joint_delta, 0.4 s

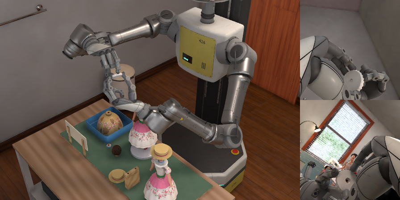R joints 81 31 -36 62 -60 54 132, 705 79 445, 15 68 -72, 10 71 69, 22, tips 15 24 123, 17 76 123, 7 48 73, -11 45 65. L joints 46 31 -10 98 130 -23 57, 707 87 437, -23 -67 71, -95 32 -1, 38, tips 14 -24 134, 26 -77 135, 7 -79 135, -11 -46 61. Torso joints 523. Base. Camera 1463 1016 1239, -56 -56 -61, -70 71 -1

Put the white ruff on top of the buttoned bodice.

R502503501500502503502509t499493502i499508502m500499503r500499503 L500500500500500500500485t499489498i500504499m500506499r500500500 B500500500
